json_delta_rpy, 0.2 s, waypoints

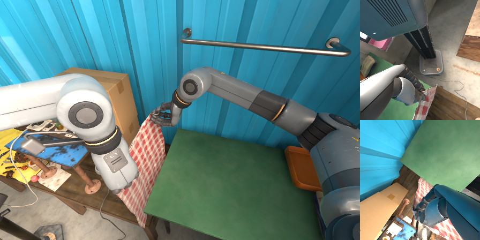R 590 -20 288, 47 82 -33, -17 -28 -94, 0, tips 17 40 123, 24 51 125, 6 47 124, -13 48 121. L 351 107 294, 41 27 -87, 72 48 49, 0, tips 16 -39 125, 24 -51 125, 6 -51 127, -13 -48 121. Base. Head -12 42. Camera 132 -17 661, 73 -15 -67, -21 -98 0

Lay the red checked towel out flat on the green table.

{"right": {"position": {"x": 18.7, "y": -11.5, "z": -26.2}, "rotation": {"roll": -0.4, "pitch": 0.1, "yaw": 1.0}, "thumb": {"thumb_x": 5.1, "thumb_y": 31.4, "thumb_z": -15.9}, "index": {"index_x": -2.1, "index_y": -21.1, "index_z": -10.3}, "middle": {"middle_x": 0.0, "middle_y": -8.2, "middle_z": -4.5}, "ring": {"ring_x": 0.0, "ring_y": 0.3, "ring_z": 0.0}}, "left": {"position": {"x": 18.3, "y": -12.4, "z": -26.7}, "rotation": {"roll": -0.4, "pitch": 0.3, "yaw": -0.5}, "thumb": {"thumb_x": 5.3, "thumb_y": -36.2, "thumb_z": -17.7}, "index": {"index_x": -1.9, "index_y": 19.2, "index_z": -9.5}, "middle": {"middle_x": 0.0, "middle_y": 13.3, "middle_z": -7.4}, "ring": {"ring_x": -0.5, "ring_y": -0.7, "ring_z": 0.0}}}
